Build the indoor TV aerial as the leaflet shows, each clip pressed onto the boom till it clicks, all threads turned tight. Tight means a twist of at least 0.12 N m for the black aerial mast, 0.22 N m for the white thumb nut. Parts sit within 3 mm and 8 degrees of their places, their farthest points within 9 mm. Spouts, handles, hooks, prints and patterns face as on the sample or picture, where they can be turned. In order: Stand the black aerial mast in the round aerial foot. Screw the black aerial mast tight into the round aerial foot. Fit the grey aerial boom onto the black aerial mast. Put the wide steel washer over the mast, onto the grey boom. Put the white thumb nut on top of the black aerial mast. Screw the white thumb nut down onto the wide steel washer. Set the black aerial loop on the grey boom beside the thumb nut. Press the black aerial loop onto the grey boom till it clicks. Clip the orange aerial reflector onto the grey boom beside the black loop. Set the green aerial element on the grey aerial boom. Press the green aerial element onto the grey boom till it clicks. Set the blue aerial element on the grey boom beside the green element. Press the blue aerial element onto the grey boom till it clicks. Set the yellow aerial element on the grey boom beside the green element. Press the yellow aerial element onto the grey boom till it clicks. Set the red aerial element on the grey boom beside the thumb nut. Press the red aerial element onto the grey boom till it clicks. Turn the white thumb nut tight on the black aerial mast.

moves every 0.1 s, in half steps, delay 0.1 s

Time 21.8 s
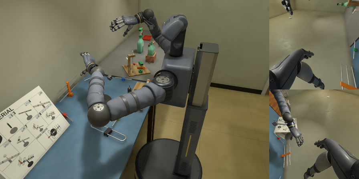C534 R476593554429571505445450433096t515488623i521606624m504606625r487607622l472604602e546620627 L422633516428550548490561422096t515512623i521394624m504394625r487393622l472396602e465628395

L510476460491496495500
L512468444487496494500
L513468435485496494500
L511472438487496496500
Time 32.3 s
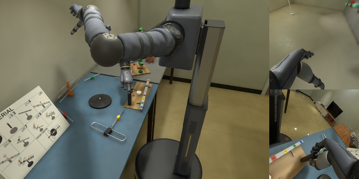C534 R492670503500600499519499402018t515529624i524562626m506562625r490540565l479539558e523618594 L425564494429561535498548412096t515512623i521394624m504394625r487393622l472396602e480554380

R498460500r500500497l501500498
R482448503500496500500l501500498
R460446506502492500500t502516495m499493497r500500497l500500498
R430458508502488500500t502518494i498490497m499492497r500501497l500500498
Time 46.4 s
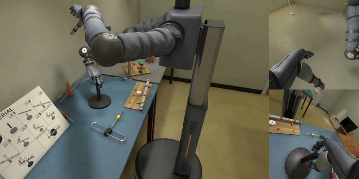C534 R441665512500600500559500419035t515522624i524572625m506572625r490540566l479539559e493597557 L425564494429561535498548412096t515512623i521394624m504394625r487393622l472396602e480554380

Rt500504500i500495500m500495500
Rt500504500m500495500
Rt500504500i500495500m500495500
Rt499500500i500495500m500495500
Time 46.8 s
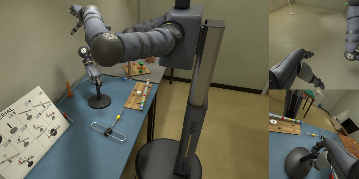C534 R440665512499600500561501421023t515528624i524565625m506565625r490540566l479539559e493597555 L425564494429561535498548412096t515512623i521394624m504394625r487393622l472396602e480554380

R500500500500506500500t500499500i500495500m500499500
R500502498500536500500t500505499i500498500m500498499
R500502500500568500500t501515496i499496498m500495497r500500498l500500498e525518601
R501500504500588500500t502522493i498493497m499492496r500500497
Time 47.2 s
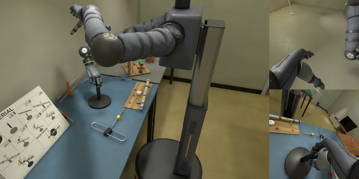C534 R440665512499600501552501415020t515527625i524562626m506562625r490540566l479539559e494598560 L425564494429561536498548412096t515512623i521394624m504394625r487393622l472396602e480554380

R500500502500596500500t503521493m499492496l501500497
R502498498498594502500i498490497m500491497r500500497e538500589
R501498496498582502500m500491497r500500497l501501497
R499498496500574500500t503517495m500492497r500500497
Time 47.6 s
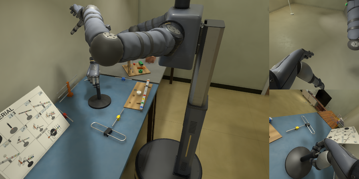C534 R440666512500600501488501401016t514531624i524563625m506561624r490540563l479539557e502600582 L425564495429561535498548412096t515512623i521394624m504394625r487393622l472396602e480554380

R500500498500572500500t503518495r500500497l500500498e515494532
R500500500500572500500r500500497l500500498e521518521
R500500500498572500500t503520494l500500498
R500500500500578500500r500501498l500501498
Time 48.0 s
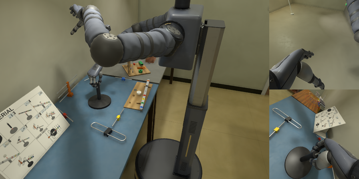C534 R440666512500600501439501421016t514530624i524563625m506561625r491540560l479540554e506599589 L425565494429561535498548412096t515512623i521394624m504394625r487393622l472396602e480554379

R498500498500584500500
R498500498500590500500t504519494r499501499l500501499
R498500498502598500500
R498500500502604500500r499501499l500501499
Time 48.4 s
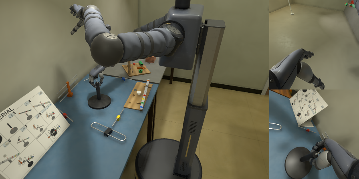C534 R440665512501600500405501469016t514531624i524563626m506561625r491541558l479541552e509608586 L425564494429561535498548412096t515512623i521394624m504394625r487393622l472396602e480554380

R498500502502606500500e486536417
R498500502502606500500
R498500502502606500500i498489496r500502499e477514400
R502500502502606498500t501511497i499494498m500495498r500501500e464482406
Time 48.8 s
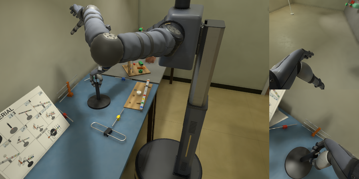C534 R439666512500600499410501544016t515531624i524563626m506561625r490541557l478542551e507616570 L425564494429561535498548412096t515512623i521394624m504394625r487393622l472396602e480554380

R502500502502606498500t500501500i500499500m500499500r500499500e452454412
R502500502504586497500t500499500i500501500m500501500e465458426
R502498502502544500500t500498500i500503500m500503500r500499500
Rt501497500i500504500m500504500
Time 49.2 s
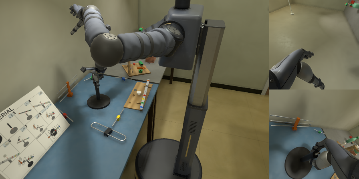C534 R439666512500600499461501592019t515529625i524564626m506562625r490541557l478542551e499610552 L425564494429561535498548412096t515512623i521394624m504394625r487393622l472396602e480554380

R502500502500502500500t501493500i500507500m500508500r500500502l500499501
R500500502500480500500t501492500i500507500m500509500r500498503l500499504
R500500498500436500500t500495500r500499506l500499503
R500500500500402500500i500502500r500500504l501499505e506486596
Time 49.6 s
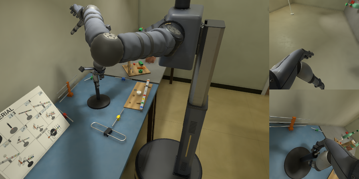C534 R440665512500600499462500592032t515523625i524571626m506569625r490540558l478541552e499610552 L425564494429561535498548412096t515512623i521394624m504394625r487393622l472396602e480554380

R502500502500390500500r500500503l500500503
R502500502500388500500r500500502l500500503e514468605
R502500500500388498500r500500502l500500502
R500500500498388498500r500500502e517456586
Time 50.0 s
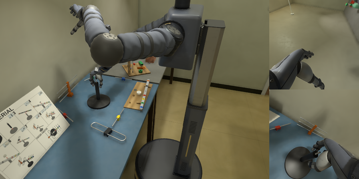C534 R440666512500600500408500540037t515521625i524573626m506573625r490540563l478540557e501606573 L425564494429561535498548412096t515512623i521394624m504394625r487393622l472396602e480554380

R500500498498388498500r500500502
R502498500498396500500l500500501e506446554
R500498500498416500500r500501501
R498498500498432500500l500499501
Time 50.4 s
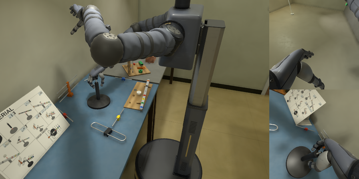C534 R440666512501600501408501461037t515521625i524573626m506573625r490540565l478540558e503596588 L425564494429561535498548412096t515512623i521394624m504394625r487393622l472396602e480554379

R498498500498438500500
R498498502498440500500
R498498502500444500500l501500500
R500498500500444500500
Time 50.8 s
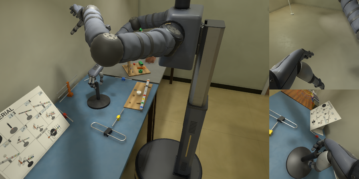C534 R440666512500600501437501423037t515521625i524573626m506573625r490540566l478539559e501588589 L425564494429561535498548412096t515512623i521394624m504394625r487393622l472396602e480554380

R502500498498442498500e505548481
R502500500500432498500e503558465
R502502502500418500500
R502500500498410500500
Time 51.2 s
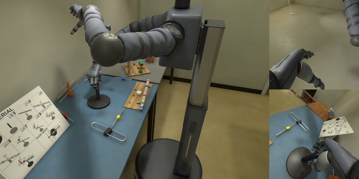C534 R440666512501600501476501403037t515521625i524573626m506573625r490540566l479539559e501596584 L425564494429561535498548412096t515512623i521394624m504394625r487393622l472396602e480554380

R500500498498406500500
R500500498500410500500
R500498500500442500500
R500498502502478502500
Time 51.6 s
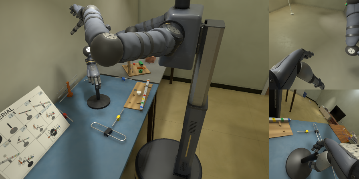C534 R440666512501600500541499409037t515521625i524573626m506573625r490540566l479539559e495598565 L425564494429561535498548412096t515512623i521394624m504394625r487393622l472396602e480554380

R501500504502496502500
hold
R500500502
hold
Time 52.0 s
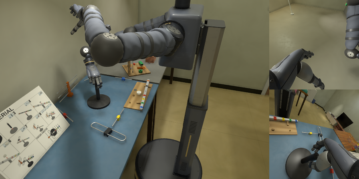C534 R440665512500600500550500413037t515521625i524573626m506573625r490540566l479539559e494597561 L425564494429561535498548412096t515512623i521394624m504394625r487393622l472396602e480554380

R496500499
R491498497t500505500i500495500m500497501
R494498499500496502500t500506500i500494500m500496501
R498498500500494502500i500494500m500495500
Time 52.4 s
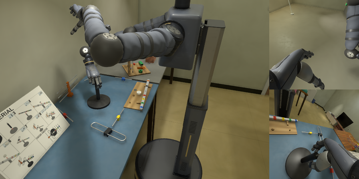C534 R439665512500600500550500413036t515521625i524572626m506572625r490540566l479539559e493597559 L425564494429561535498548412096t515512623i521394624m504394625r487393622l472396602e480554380

R500500500500496500500t500505500i500494500m500494500
R500500500500498500500t500505500i500494500m500494500
Rt499505500i500494500m500495500
Rt499500500i500494500m500494500
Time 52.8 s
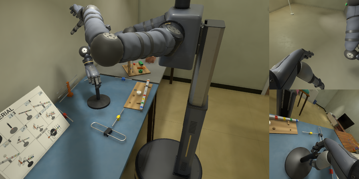C534 R439665512500600500552500415022t516528625i524564626m506565626r490541566l479539559e493596557 L425564494429561535498548412096t515512623i521394624m504394625r487393622l472396602e480554380

Ri500499499m500494499
R500500500500506500500t500507498i499496498m500497498
R498502502500536500500t501516495i499494497m500496497r500500498l500500498e511504559
R498500502500570500500t502519495i499493498m500495497r500500497
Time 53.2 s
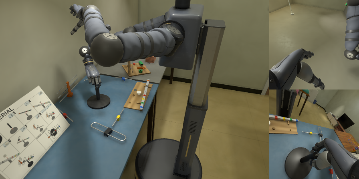C534 R439665512500600500551501414019t515527625i524561625m506561626r490541566l479539559e493597558 L425564494429561535498548412096t515512623i521394624m504394625r487393622l472396602e480554380

R500500502500586500500t502518495i499492498l501500497
R502500502500590500500t503518495i498491498m500492497r500500497
R502500500500590502500t503519494i497489497m500491496r500500497l501501498e528484579
R500500498500578502500t503520493i497488496m500490496l500500498
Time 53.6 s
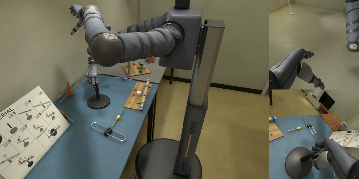C534 R439665512500600501496501400017t515531624i525562626m506563625r490540563l479539556e499598578 L425564495429561535498548412096t515512623i521394624m504394625r487393622l472396602e480554380

R500500498498566500500r500500497l500500498
R500500500498562500500l500500498
R500500500500562500500e502484514
R500500500500562500500r500501497l500501498
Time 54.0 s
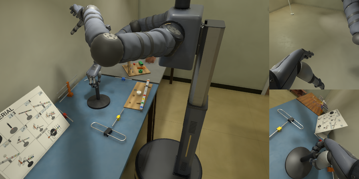C534 R439666512500600501446501416016t515530624i524561626m506562625r490540559l479540554e502592588 L425564494429561535498548412096t515512623i521394624m504394625r487393622l472396602e480554380

R500500498500562500500
R500500498500564500500
R500500498500576500500r499501499l500501499
R498500500500594500500
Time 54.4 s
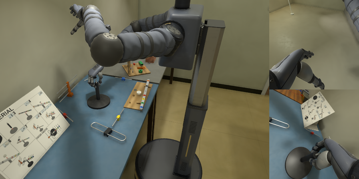C534 R439666512501600500415501448016t515530624i524561625m506562625r490541557l479541552e503595588 L425564494429561535498548412096t515512623i521394624m504394625r487393622l472396602e480554380

R498500500500606500500e491548443
R498500500502612500500r500502499
R498500500502614500500e480536406
R498498500502614500500i498490497m499492497
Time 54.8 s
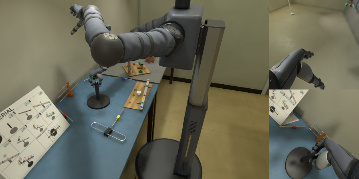C534 R439666512501600499402501519016t515530624i524561625m506562625r490542556l478542551e502605578 L425564494429561535498548412096t515512623i521394624m504394625r487393622l472396602e480554380

R500500502502614500500t502510498i499495499m500496499r500499500e481518390
R502500502502614498500t500499500i500500499m501500500e481500388
R504500501502584498500t500498500i500501500m501501500
R504500499502540500500t500498500i500503500m500503500
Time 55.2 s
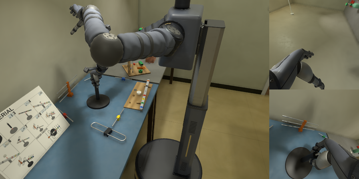C534 R438666512500600499448501586018t515529625i524562626m506562625r490542556l478542551e499609556 L425564494429561535498548412096t515512623i521394624m504394625r487393622l472396602e480554380

Rt500497500i500504500m499504500
Rt500492500i500510500m499509500r500499502l500499501
R502500502500470500500t500494500r500499506l500499503
R500500500500426500500i500506500m500505500r500499506l500499503
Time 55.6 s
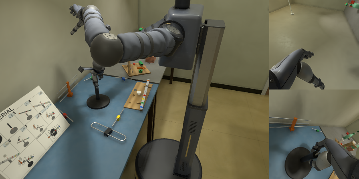C534 R438666512499600500464500593027t514525625i524567626m506567626r490542556l478541551e498609551 L425564494429561535498548412096t515512623i521394624m504394625r487393622l472396602e480554380

R498500500500398500500r500499504l501499505
R500500502500388498500r500500502l500500503e510474606
R502500502500388498500r500500502l500500503
R502498500498388500500i500499500r500500502l500500502e516462595
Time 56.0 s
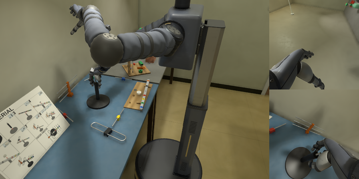C534 R438666512500600500414500551037t514521625i524573626m506573626r490540562l478540556e500607569 L425564494429561536498548412096t515512623i521394624m504394625r487393622l472396602e480554379

R502500498498388500500r500500502
R502498500498390500500r500500502e510450565
R502498500498404498500r500500502l501500501
R500498502498424500500
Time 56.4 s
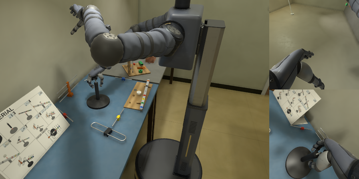C534 R439666511501600501404501472036t514521625i524572626m506573626r490540565l478540558e503598586 L425564494429561535498548412096t515512623i521394624m504394625r487393622l472396602e480554380

R498500500498436500500l500499501
R498498500498440500500l500499501
R498496500498442500500
R498498500500444500500
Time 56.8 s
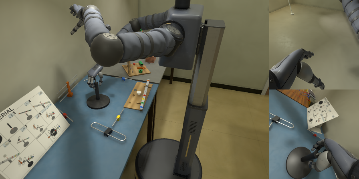C534 R439666512500600500430501428036t514521625i524572626m506573626r490540566l478539559e501589588 L425564494429561535498548412096t515512623i521394624m504394625r487393622l472396602e480554380

R500500500500442500500
R502500500500440500500e505548477
R500500500500430500500e502562457
R502502500500416498500
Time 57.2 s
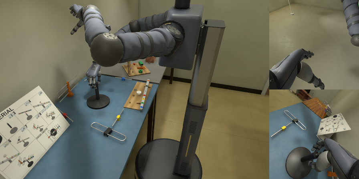C534 R439665512500600501466501406036t514521625i524572626m506573626r490540566l479539560e501594585 L425564494429561535498548412096t515512623i521394624m504394625r487393622l472396602e480554380

R504500499498426498500
R502496498498460500500
hold
hold
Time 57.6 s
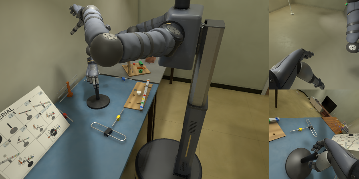C534 R439665511501600500513499401036t514521625i524572626m506573626r490540566l479539560e498600574 L425565494429561535498548412096t515512623i521394624m504394625r487393622l472396602e480554380

hold
hold
hold
R498502502
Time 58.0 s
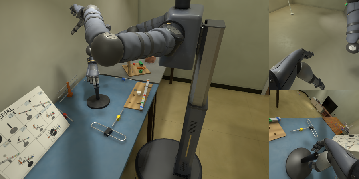C534 R439665512501600500513500401036t514521625i524572626m506573626r490540566l479539560e498600574 L425564494429561535498548412096t515512623i521394624m504394625r487393622l472396602e480554380

hold
hold
hold
hold
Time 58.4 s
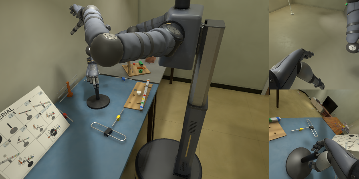C534 R439666512501600500513500401036t514521625i524572626m506573626r490540566l479539560e498600574 L425564494429561535498548412096t515512623i521394624m504394625r487393622l472396602e480554380

R498500498500496502500t501504500i500496500m500496500
R495500497500492502500t501506500i500494500m500494500
Ri500494500
Rt500505500i500494500m500494500
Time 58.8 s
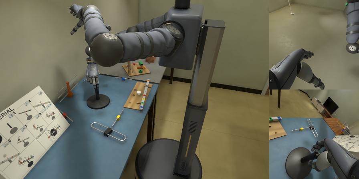C534 R438666512500600500516500401030t515524625i524569626m506569626r490540566l479539560e498600572 L425564494429561535498548412096t515512623i521394624m504394625r487393622l472396602e480554380

Rt500505500i500494500m500494500
Ri500494500m500494500
Rt500499500i500494500m500494500
R500500500500506500500t500504499i499497499m500497499
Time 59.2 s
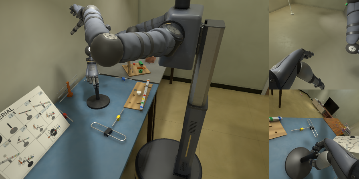C534 R438666512500600500517500401020t515528625i524562626m506563626r490540566l479539560e497600572 L425564494429561535498548412096t515512623i521394624m504394625r487393622l472396602e480554380

R498500500502540500500t501513497i499495498m500495497r500500498l500501498
R498500502502576500500t502522494i498493497m500493496r500500497l501500497
R501500504498584502500t502520494
R502500502498578502500t501515495r500500497l501501497
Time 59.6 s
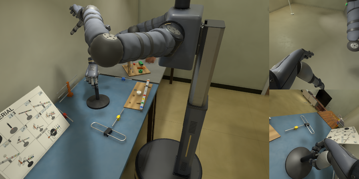C534 R438666511500600502488502401017t515529625i524561626m506562625r490540565l479539558e501600579 L425564494429561536498548412096t515512623i521394624m504394625r487393622l472396602e480554380

R502500498500574500500t502516495i498491497m500491496r500500497l501500497e521506533
R500500498500572498500t502518494i498490496m500490495e521522519
R500500498500572500500t503519494r500500497l500500498
R500500498500576500500l500500498
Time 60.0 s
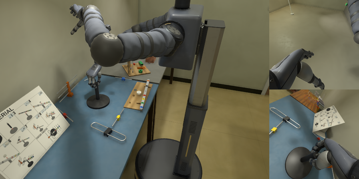C534 R438666512500600501438501422017t515530624i524561625m506562625r490540561l479539555e505601588 L425564494429561535498548412096t515512623i521394624m504394625r487393622l472396602e480554380

R500500498500584500500t503520493m499490496r500501497l500500498
R498498500500592500500
R498498500500598500500r500501498l500501499
R498498498502602500500
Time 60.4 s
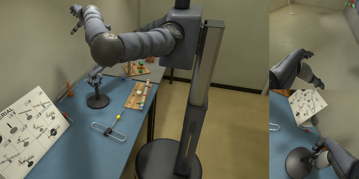C534 R438666512501600500404501471016t515530624i524561625m506562625r490541558l479539553e508608585 L425564494429561535498548412096t515512623i521394624m504394625r487393622l472396602e480554380

R498498498502604500500e485532415
R500498500502604500500t502519494i498490497r499501499l500501499
R502500502502604500500e470496407
R504500501502604498500t502514496i499492498m500492497e454464412
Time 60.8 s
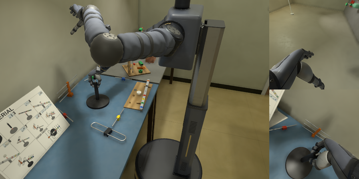C534 R437666512500600499410500544016t515530624i524561625m506562625r490541557l479541552e506616569 L425564494429561535498548412096t515512623i521394624m504394625r487393622l472396602e480554380

R502500502504604497500t501505499i500497499m500497499r501500500e450444410
R500498502504598497500t500499500i500501500m500501500r501499501l500499501
R502498500502562500500t500498500i500502500m500502500
R504498499500522500500t500497500i500504500m500503500
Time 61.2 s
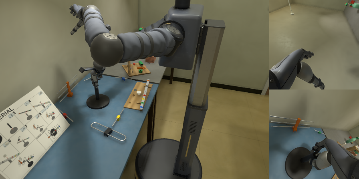C534 R437666512500600500464500593019t515529624i524562625m506563625r491542557l478541551e498609550 L425564494429561535498548412096t515512623i521394624m504394625r487393622l472396602e480554380

Rt500496500i500504500m500504500
R503500504500492500500t500493500i499509500m500508500r500499502l500500502
R500500502500454500500i499507500r499499506l501499505e499496549
R498500498500414500500
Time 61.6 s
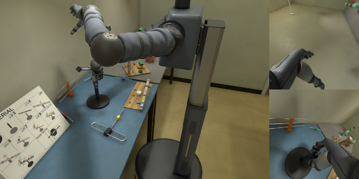C534 R438666512500600500472500596028t515525624i524568626m506568626r491541558l478540552e498609548 L425564494429561535498548412096t515512623i521394624m504394625r487393622l472396602e480554380

R500500500500392500500e506484608
R502500502498388500500m501500500r500500502l500500502
R502500502498388498500r500500502l500500502e513468603
R502500500500388498500r500500502
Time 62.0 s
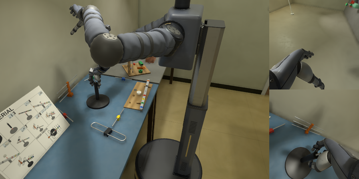C534 R438666512500600500415500553037t515521624i523572625m506573626r490540563l479539557e499606568 L425564494429561536498548412096t515512623i521394624m504394625r487393622l472396602e480554379

R500500498500388500500l500500502e516458581
R500500498498390500500r500500501
R500498500498406498500
R500498502498422498500e493452521
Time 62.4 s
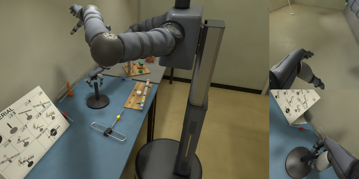C534 R438666511501600501404501474037t515521624i523572625m507573626r490540565l478539560e502597585 L425564494429561535498548412096t515512623i521394624m504394625r487393622l472396602e480554380

R500498500498432500500
R498498500498438500500
R498498500498442500500
R498498500498444500500
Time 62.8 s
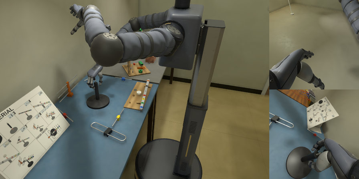C534 R438666512501600501430501429037t515521624i523572625m507573626r490540566l478539560e500588587 L425564494429561535498548412096t515512623i521394624m504394625r487393622l472396602e480554380

R498498500498444500500
R500500500500434500500e506558473
R502500500500424500500e503568455
R504502499500424500500
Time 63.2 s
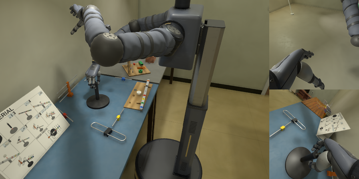C534 R438666512500600501467501406037t515521624i523572625m507573626r490540566l478539560e501594584 L425564494429561535498548412096t515512623i521394624m504394625r487393622l472396602e480554380

R502500498500450500500
R500498498500480500500
hold
hold
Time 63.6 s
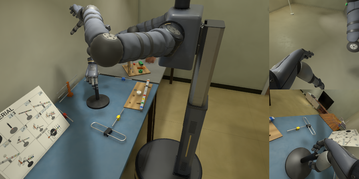C534 R438666511500600500503500400037t515521624i523572625m507573626r490540566l478539560e499600576 L425564494429561535498548412096t515512623i521394624m504394625r487393622l472396602e480554380

hold
hold
R498500500500496502500t500505500i500495500m500494500
R498500500500494502500
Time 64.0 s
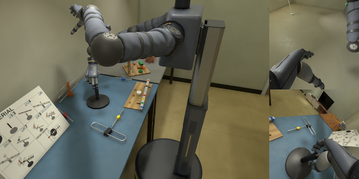C534 R438666512500600500503500400037t515521624i523572625m507573626r490540566l478539560e499600576 L425564494429561535498548412096t515512623i521394624m504394625r487393622l472396602e480554380

Rt500505500i500495500m500494500
R500500502498498500500t500504500i500495500m500494500
Rt500504500i500495500m500494500
R500500500500500500500t500504500i500495500m500494500
